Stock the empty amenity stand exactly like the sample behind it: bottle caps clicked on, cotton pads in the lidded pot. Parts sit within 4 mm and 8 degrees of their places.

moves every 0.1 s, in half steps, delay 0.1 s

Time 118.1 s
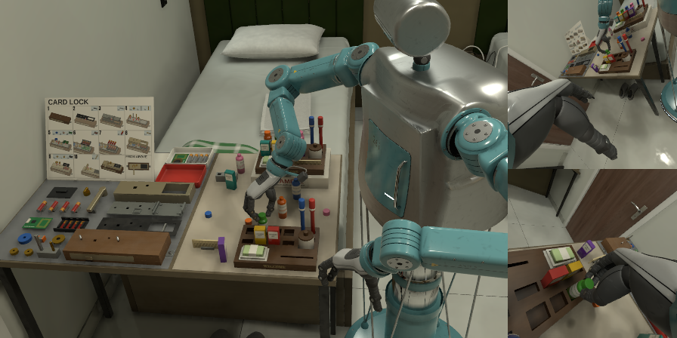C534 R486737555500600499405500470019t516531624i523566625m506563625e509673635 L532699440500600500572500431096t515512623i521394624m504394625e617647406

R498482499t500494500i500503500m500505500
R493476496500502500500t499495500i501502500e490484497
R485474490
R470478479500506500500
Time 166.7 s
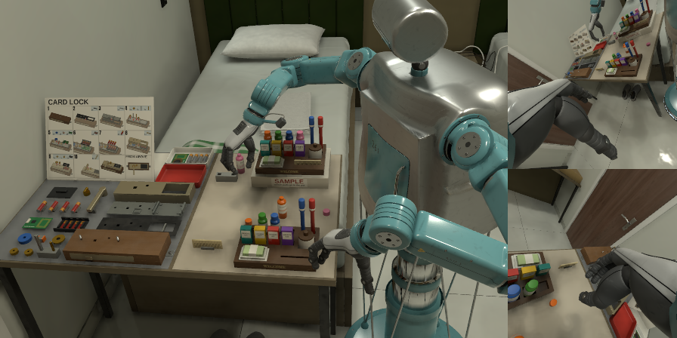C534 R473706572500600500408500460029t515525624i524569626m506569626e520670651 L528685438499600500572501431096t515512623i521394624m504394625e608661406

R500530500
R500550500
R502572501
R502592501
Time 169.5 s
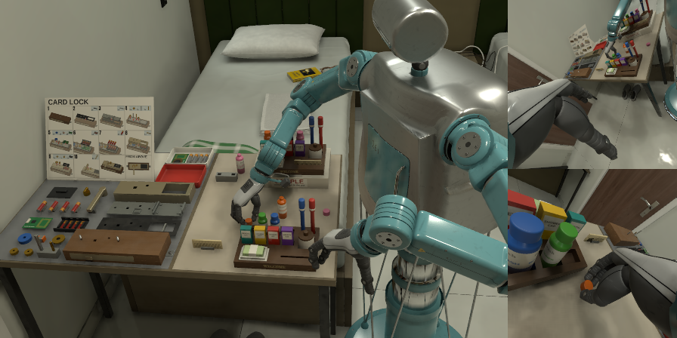C534 R473755572500600500409500459017t515530625i524562626m506561625e528689646 L528684438499600500572501431096t515512623i521394624m504394625e608661406

R498500499e472468502
Rt501507498m500498499e468464502
Rt501506499e467462499
Re470462498
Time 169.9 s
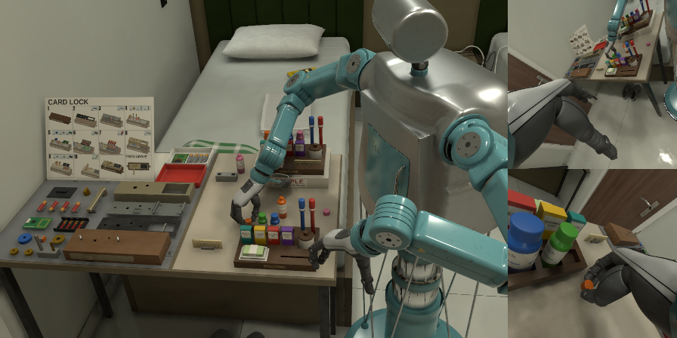C534 R473756572500600501409500459015t515531624i524562625m506561625e522682646 L528685438499600500572501431096t515512623i521394624m504394625e608661406

Re471464495
Re472464493
Re473466491
Re473466491
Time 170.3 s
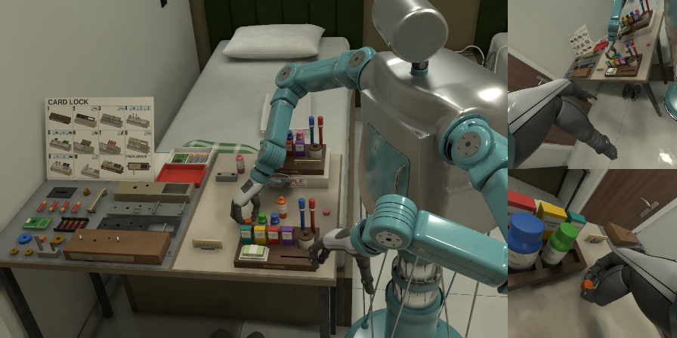C534 R473755572500600500409500459015t515531624i524562625m506561625e516674644 L528684438499600500572501431096t515512623i521394624m504394625e609661406

Re472466488
Re473466487
Re473466482
Re472464480
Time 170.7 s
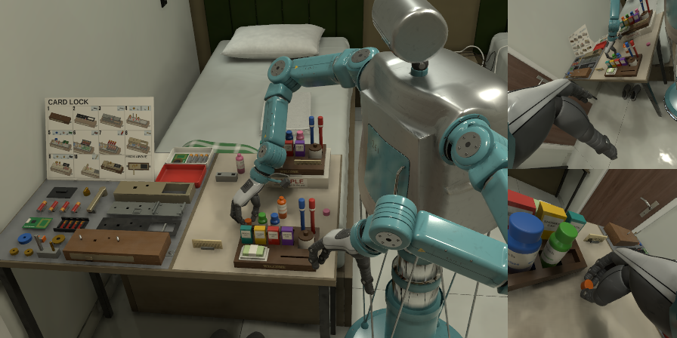C534 R473755572500600500409500459015t515531624i524562625m506561625e510667642 L528684438499600500572501431096t515512623i521394624m504394625e608661406

Re471464477
Re470462474
Re470462470
Re470460465
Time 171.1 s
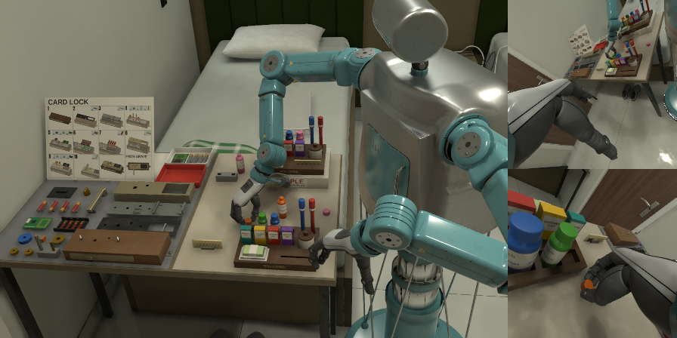C534 R473755572500600500409500459015t515531624i524562625m506561625e504659636 L528685438499600500572501431096t515512623i521394624m504394625e608661406

Re472464462
Re476468463
hold
hold
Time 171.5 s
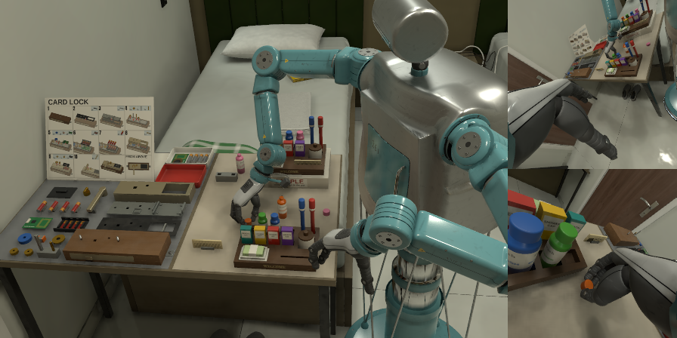C534 R473755572500600500409500459015t515531624i524562625m506561625e500653630 L528685438499600500572501431096t515512623i521394624m504394625e608661406

hold
R500492500
R502480501
R507466504497496501500e518488531
R513456504494490504500e532494552
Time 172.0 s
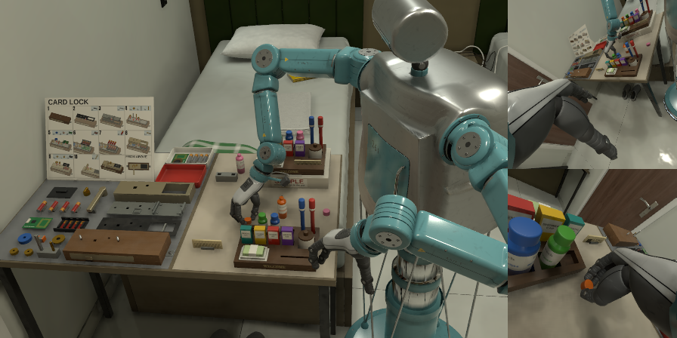C534 R473753572500600500409500459015t515531624i524562625m506561625e501651633 L527685438499600500572501431096t515512623i521394624m504394625e608661406

R522452509488482505500e551502572
R530454511486476506500e566510582
R540458513483472507500e580512586
R546460516479470507500e586510578
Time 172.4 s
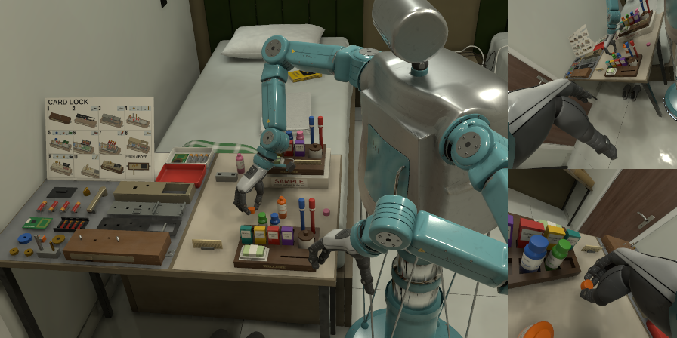C534 R480742574496599490417491444015t515531624i524562625m506561625e514652649 L527684438499600500572501431096t515512623i521394624m504394625e609661406

R547464517479470505500e587510568
R549470518480470504500e584508555
R549476518480470504500e576504544
R549480518481472502500
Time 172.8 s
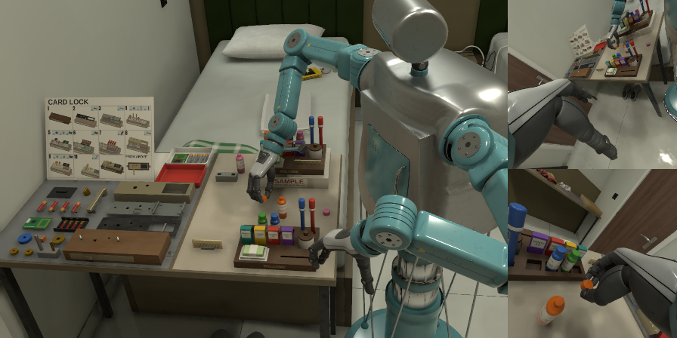C534 R489735577496597476430480431015t515531624i524562625m506561625e532653662 L527684438499600500572501431096t515512623i521394624m504394625e609661406

R547488514484478501500
R540494513487486500500
R530504511494492499500
R517510506498496499500
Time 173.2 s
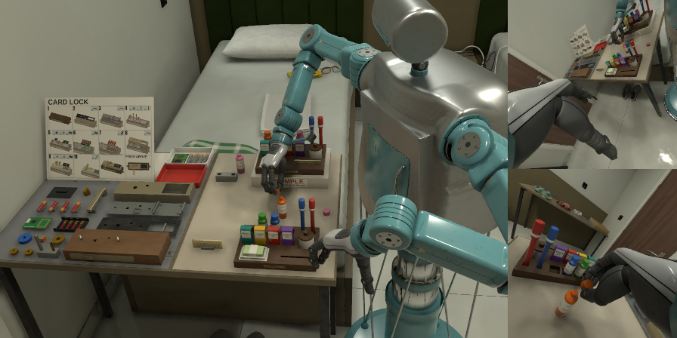C534 R498733580498594466440471425015t515531624i524562625m506561625e541653666 L528684438499600500572501431096t515512623i521394624m504394625e608661406

R508510502
hold
hold
hold
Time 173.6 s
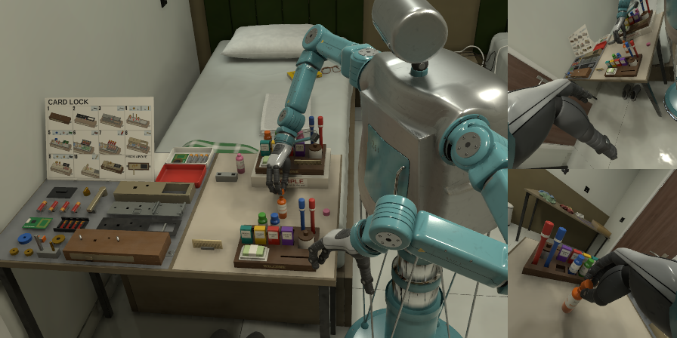C534 R500734580499594465441472424015t515531624i524562625m506561625e542654666 L528684438499600500572501431096t515512623i521394624m504394625e608661406

hold
R501504498504506497500
R501506498505512494500
R499504497507516495500
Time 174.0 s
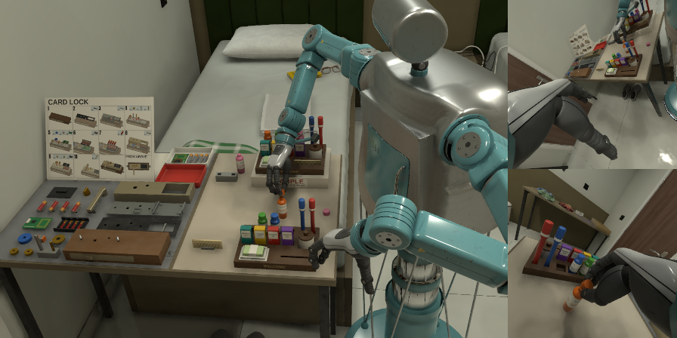C534 R500735580500595467438475426015t515531624i524562625m506561625e541654666 L528684438499600500572501431096t515512623i521394624m504394625e608661406

R498504499507516495500
R498508499
R500510500
R501508498
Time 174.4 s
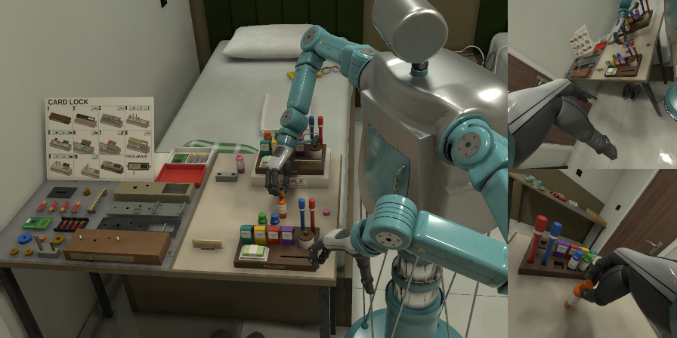C534 R500736580500596470432478430015t515531624i524562625m506561625e539654665 L528684438499600500572501431096t515512623i521394624m504394625e608661406

R502504496
R501502494
R499500493
R499500493506502501500
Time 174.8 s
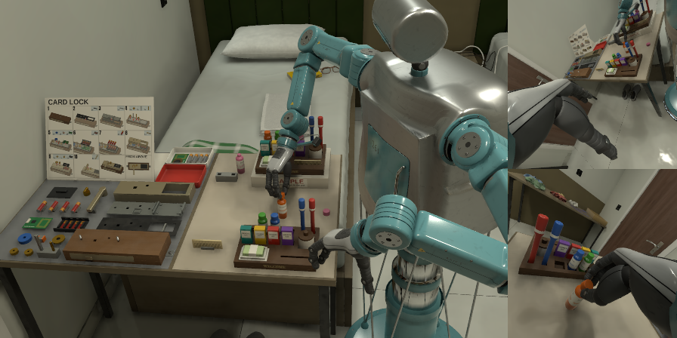C534 R500737579500596470432478430015t515531624i524562625m506561625e537653664 L528684438499600500572501431096t515512623i521394624m504394625e608661406

R500500496513502500500t501505499i499496499m500497499
R500500496516500499500
R500502496517498502500e485500490
R500502496517500502500
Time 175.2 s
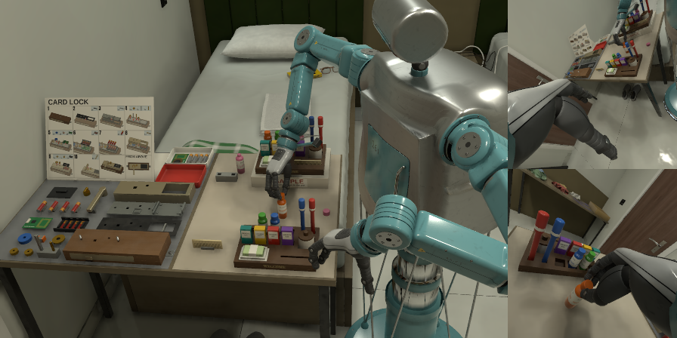C534 R500737578500598482432487428015t515531625i524562625m506561625e534653663 L528685438499600500572501431096t515512623i521394624m504394625e608661406

R502502496516500499500
R500500496515500501500
R502502496515500501500e484502492
R501502498512500499500
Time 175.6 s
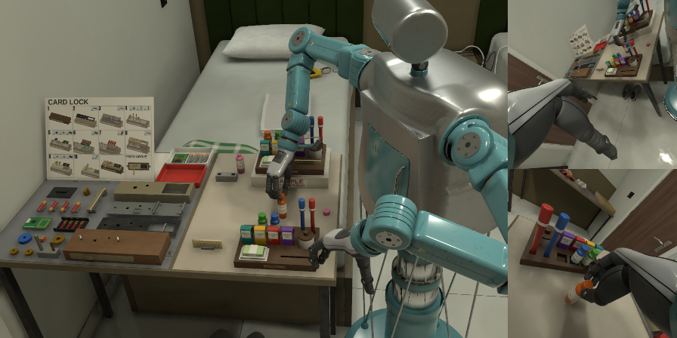C534 R500738578499600492432494427015t515531625i524562625m506561625e529653660 L528684438499600500572501431096t515512623i521394624m504394625e608661406

R500502500509500500500
R498502499508500502500
R499504497508500502500
R501502498
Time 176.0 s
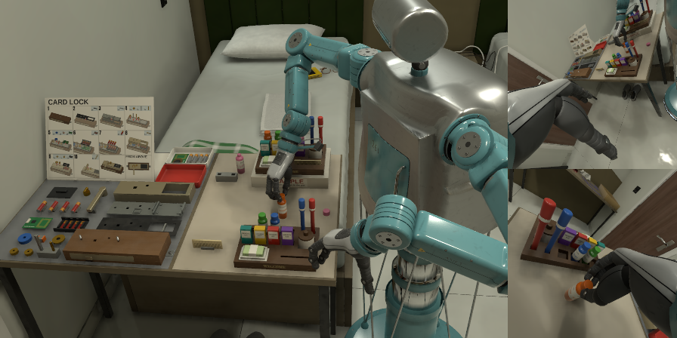C534 R500738578499600499432499427015t515531625i524562625m506561625e527653659 L528685438499600500572501431096t515512623i521394624m504394625e608661406

R500500500503500499500
hold
hold
hold
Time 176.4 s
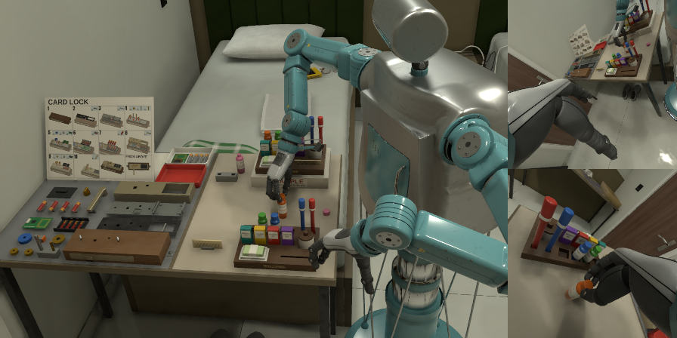C534 R500738578500600500432500427015t515531625i524562625m506561625e526653658 L528685438499600500572501431096t515512623i521394624m504394625e608661406

R500502500t500505499i499498500m500499500
Rt500502500i500499500e505508503
Rt500499500i500501500m500501500
Rt500499500m500501500
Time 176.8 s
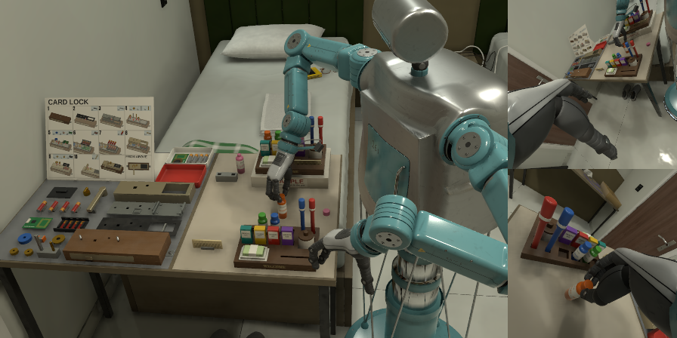C534 R500738578499600500432500427017t515530625i524562626m507561625e527654659 L528685438499600500572501431096t515512623i521394624m504394625e608661406

R500498500t500498500i500502500m500502500
R500496500t500497500i500503500m500503500
R500490500e511504505
R500484500t500506499i500496500m500497500
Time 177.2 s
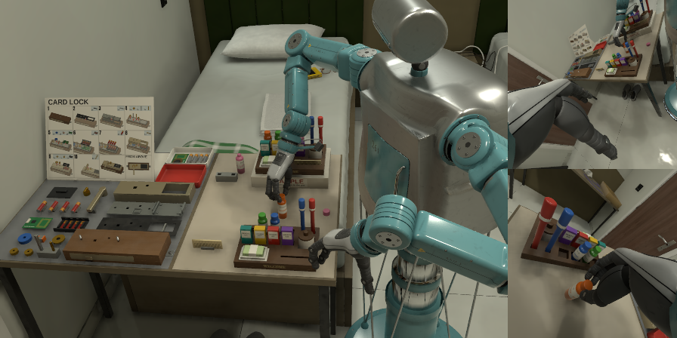C534 R500737578499600500432499427023t515527625i524565625m507564625e528654659 L528684438499600500572501431096t515512623i521394624m504394625e608661406

R500484500t500508499m500495500
R498486499i500494500
R498492499t500505500i500494500m500495500
Rm500496500
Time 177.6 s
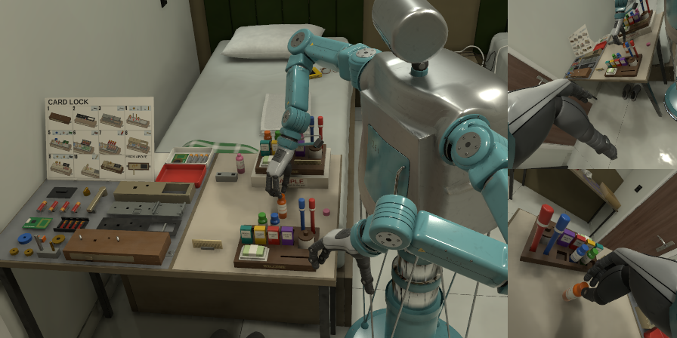C534 R500735578499600500432500427009t515535624i524559626m507559625e529654660 L528685438499600500572501431096t515512623i521394624m504394625e608661406

Rt500503500
R500504500t500503499i499497499m500498499
R500510500t500501500i500499500m500499500
R500516500
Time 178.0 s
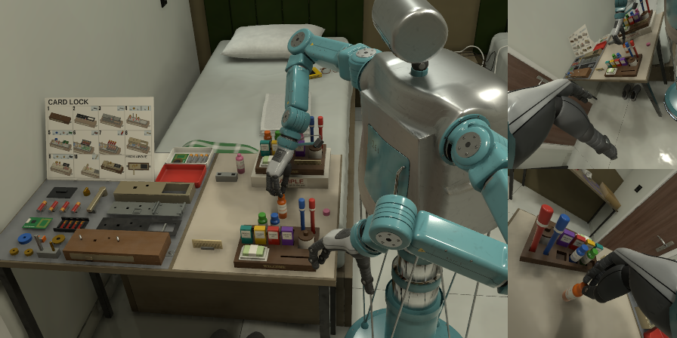C534 R500735578499600500432499427002t515538624i524555625m506555624e529654660 L528684438499600500572501431096t515512623i521394624m504394625e608661406

R502518501501500498500t500499500m500501501
R501524503t500504499i500498499m500500501
Rt501506498i499497499m500499500
hold
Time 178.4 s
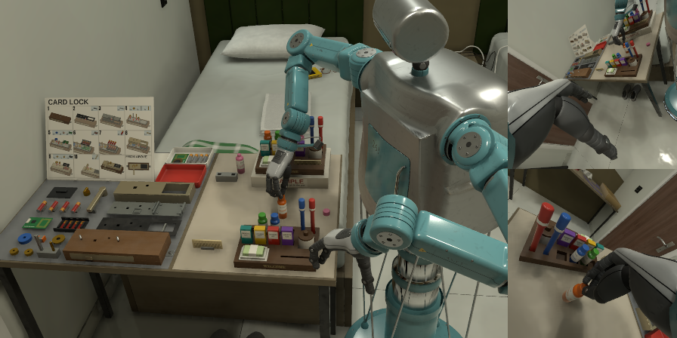C534 R500736577499600500432499427001t515537624i524554625m506553623e528654659 L528684438499600500572501431096t515512623i521394624m504394625e608661406

R502516505t501507498
R502508505
R500500504t501502499i500501499m500504501
R499492502t501495500i500508500m500510502
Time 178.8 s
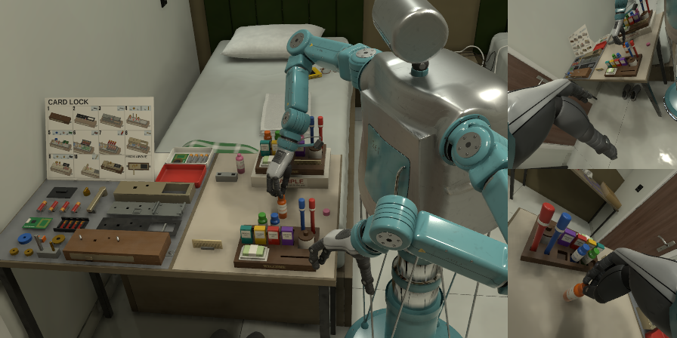C534 R500736578500600500432500427000t514539623i524555625m506553623e529654660 L528685438499600500572501431096t515512623i521394624m504394625e608661406

R499492502t501489501i501509500m500513502
R500494500i500510500m500510501
Rt500493501
R500500500i500503500
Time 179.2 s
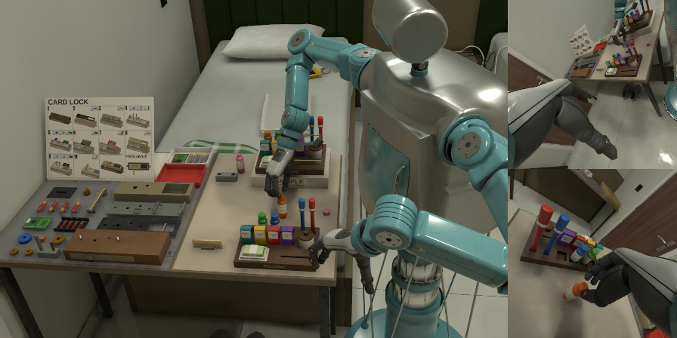C534 R500734578500600500432500427023t515528624i524566625m506566625e529654660 L528684438499600500572501431096t515512623i521394624m504394625e608661406

R500508500
R500514500
R500518500
R500520500t500504500i500499500m500498500
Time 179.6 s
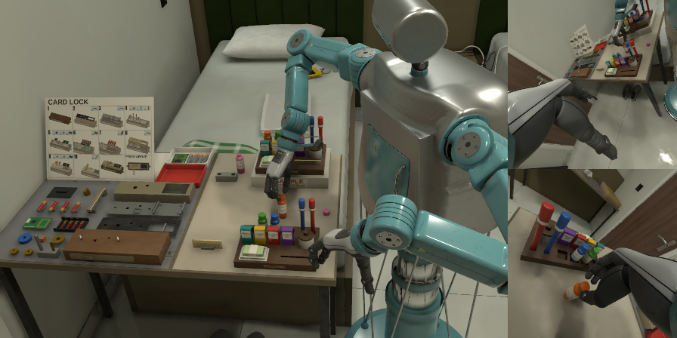C534 R500737578500600500432500427024t515527624i524566625m506566625e528655659 L528684438499600500572501431096t515512623i521394624m504394625e608661406

R500514500t500506500i500496500m500495500
R500506500t500506500
Rt500505500i500496500m500495500
Rt500500499i500501500m500498500
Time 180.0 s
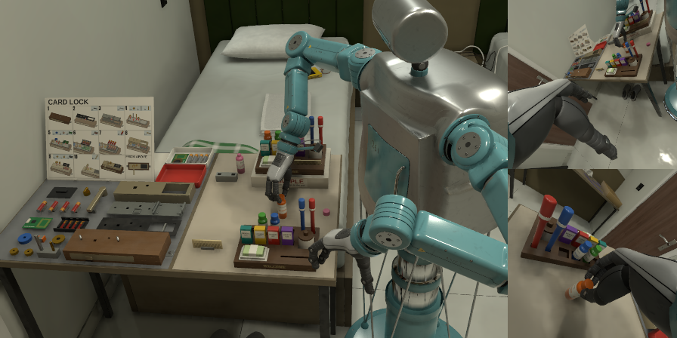C534 R500739578500600500432500427016t515531625i524563625m506562625e527655659 L528684438499600500572501431096t515512623i521394624m504394625e608661406

R500500500t500505498i499499499m500499499
R500498500t501509497i499497499m500498498
R500492500t501508498m500498499
R500486500
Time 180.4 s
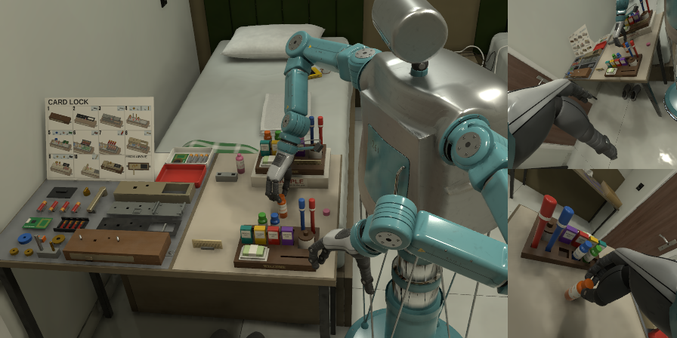C534 R500738578500600500432500427015t515533624i524564625m506562625e528655659 L528685438499600500572501431096t515512623i521394624m504394625e608661406

R500486500t500506499
R500488500m500497499
R500492500
hold
